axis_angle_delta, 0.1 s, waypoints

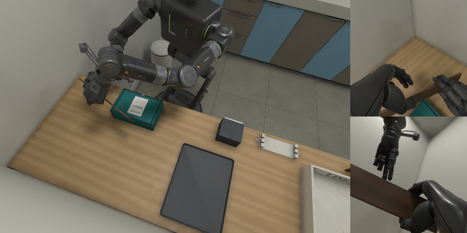R 619 -84 1060, 95 24 -18, 20 -4 98, 40, tips 16 20 123, 24 79 125, 6 71 124, -10 43 56, -22 42 51. L 622 7 1134, -25 -34 -90, -96 1 27, 29, tips 15 -25 125, 23 -69 125, 6 -69 125, -10 -40 66, -21 -39 60. Base. Camera 789 509 1772, -41 -27 -87, -64 77 7

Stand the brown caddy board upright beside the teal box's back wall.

right position: -0.6 -0.2 0.2; rotation: 0.30 -0.85 -0.44 2.3; gripper: 2.6; thumb: 0.4 2.5 -0.5; index: -0.2 -1.8 -0.2; middle: -0.1 -0.8 -0.2; ring: 0.0 0.0 0.0; little: 0.1 -0.1 0.1
left position: -1.0 -0.2 -1.0; rotation: 0.88 -0.42 -0.24 3.5; gripper: 2.4; thumb: 0.1 -0.7 -0.1; index: 0.0 0.2 0.0; middle: 0.0 0.2 0.0; ring: 0.0 -0.1 -0.1; little: 0.0 0.0 -0.1
base: 0.0 0.1 0.0
